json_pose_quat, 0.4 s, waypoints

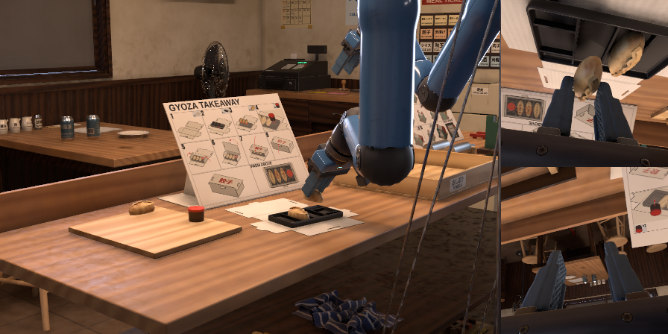R 652 -360 1140, 64 0 -77, 0 100 0, 44. L 436 4 874, 64 -6 -77, 9 100 0, 25. Base. Camera -658 1217 1241, 72 -67 -19, -68 -73 -1
{"right": {"position": [0.652, -0.360, 1.140], "rotation": [0.341, 0.001, 0.940, -0.001], "gripper": 0.044}, "left": {"position": [0.436, 0.004, 0.874], "rotation": [0.342, 0.043, 0.939, -0.017], "gripper": 0.025}, "base": [0.000, 0.000, 0.000]}

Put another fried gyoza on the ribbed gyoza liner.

{"left": {"position": [0.437, 0.004, 0.866], "rotation": [0.342, 0.046, 0.938, -0.019], "gripper": 0.024}}
